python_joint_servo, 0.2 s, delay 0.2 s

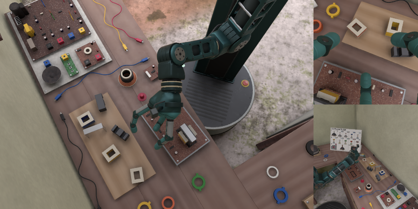R joints 41 2 117 59 -72 88, 506 -193 159, 70 -22 -68, -59 -71 -37, 80, tips 0 -49 152, 42 24 152, -42 24 152. Torso joints 639. Base. Camera 652 -122 933, -30 -10 -95, -31 95 0
arm.servo_j([0.712, 0.042, 2.036, 1.029, -1.263, 1.530])
arm.gripper.move(0.080)
arm.move_thumb(0.000, -0.049, 0.152)
arm.move_index(0.042, 0.024, 0.152)
arm.move_middle(-0.042, 0.024, 0.152)
torso.move(0.639)
base.move(0.000, 0.000, 0.000)

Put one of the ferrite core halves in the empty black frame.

arm.servo_j([0.787, 0.107, 1.937, 1.052, -1.480, 1.223])
